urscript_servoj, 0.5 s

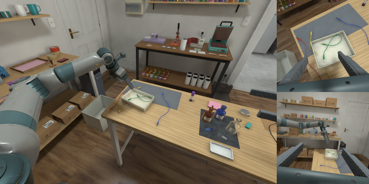R joints 36 32 3 101 -64 87 -39, 586 -212 339, 8 99 -7, 99 -8 -7, 128. L joints 69 59 -61 96 -106 74 13, 718 391 163, 44 -17 -88, -36 -93 0, 100. Torso joints 741. Camera 134 36 627, 72 33 -62, 42 -91 0
servoj([0.6367, 0.5565, 0.0589, 1.7543, -1.1193, 1.5205, -0.6749]) # right
rq_move(0) # right
servoj([1.2084, 1.0262, -1.0731, 1.6786, -1.8527, 1.2858, 0.2289]) # left
rq_move(57) # left
set_torso([0.741])

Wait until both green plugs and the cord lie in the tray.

servoj([1.2348, 1.0372, -1.0605, 1.6965, -1.8292, 1.3251, 0.2329]) # left
